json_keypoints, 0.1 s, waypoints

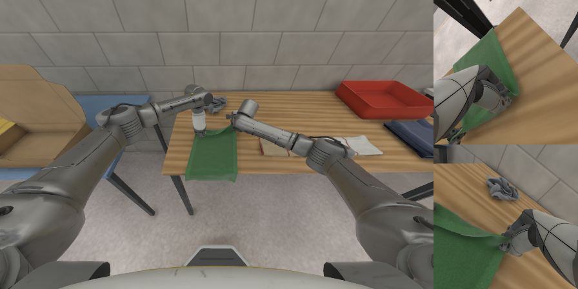R 778 -100 39, -1 7 -100, 100 8 0, 0, tips 17 44 135, 26 54 136, 4 52 135, -11 51 131. L 751 98 41, 47 -4 -88, 88 12 47, 0, tips 18 -48 132, 19 -64 136, 6 -60 135, -11 -55 131. Base. Head 0 49. Camera 136 0 622, 66 0 -75, 0 -100 0
{"right": {"points": [778.6, -108.3, 158.5, 767.9, -100.8, 38.8, 787.9, -99.2, 38.8], "thumb": [17.4, 43.8, 134.7], "index": [26.3, 54.2, 135.8], "middle": [4.5, 52.3, 135.1], "ring": [-11.1, 51.4, 131.5]}, "left": {"points": [694.4, 103.1, 146.4, 759.9, 99.6, 45.4, 742.4, 97.3, 36.1], "thumb": [18.3, -47.8, 131.7], "index": [18.7, -64.1, 136.1], "middle": [6.3, -59.9, 134.8], "ring": [-11.0, -55.2, 131.4]}, "base": [0.0, 0.0, 0.000], "head": [0.001, 0.848]}

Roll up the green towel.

{"right": {"points": [798.9, -107.9, 158.1, 788.1, -100.4, 38.4, 808.1, -98.8, 38.4], "thumb": [21.6, 79.4, 116.4], "index": [19.9, 33.2, 125.6], "middle": [6.0, 43.3, 130.0], "ring": [-11.1, 51.5, 131.6]}, "left": {"points": [706.5, 103.1, 145.6, 772.0, 99.6, 44.6, 754.4, 97.3, 35.3], "thumb": [21.4, -73.9, 118.4], "index": [21.1, -40.9, 126.3], "middle": [6.1, -50.1, 129.9], "ring": [-11.0, -56.0, 131.4]}, "base": [0.1, 0.8, 0.000], "head": [-0.014, 0.844]}
